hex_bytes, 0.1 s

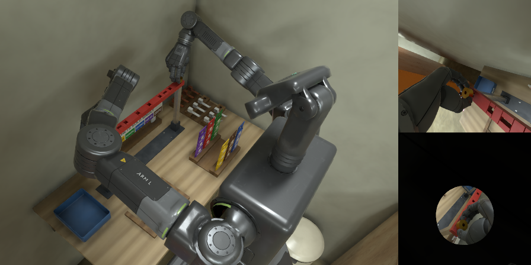R 10 810 1013, 1 100 1, -44 1 -90, 20, tips 16 29 124, 23 65 125, 6 64 125, -10 43 56, -22 42 51. L -241 802 663, 7 98 -19, 91 2 41, 21, tips 16 -29 124, 24 -64 125, 7 -65 125, -10 -43 55, -22 -42 51. Base. Camera 1127, 8 74 66, 99 -11 0

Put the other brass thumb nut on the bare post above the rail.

802800811800800800F318008008008008008008008008008008008008008008007FF7FF817800800800F00800800800800800800800800800800800800800800800800800800
